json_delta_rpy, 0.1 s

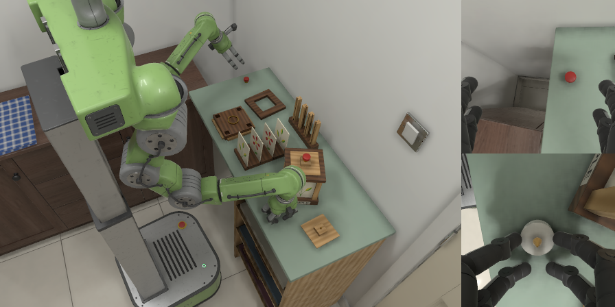R 381 -321 22, 1 9 -100, 99 -14 0, 32, tips 18 -24 146, 18 24 146, -18 16 144, -18 -16 144. L 586 381 169, 53 21 -82, 2 -97 -23, 126, tips 18 74 147, 18 -74 147, -18 -74 147, -18 74 147. Base. Camera -61 -776 1188, 29 53 -80, 87 -49 -1

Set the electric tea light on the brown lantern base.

{"right": {"position": {"x": -1.3, "y": 0.5, "z": 6.0}, "grip": 0.14}}
